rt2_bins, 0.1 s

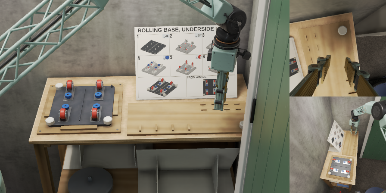R 503 -831 111, 0 2 -100, -95 30 1, 44. Base. Camera -916 -569 1145, 81 1 -58, 0 -100 -2

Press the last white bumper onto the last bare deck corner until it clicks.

0 122 111 127 128 128 125 191 128 128 128
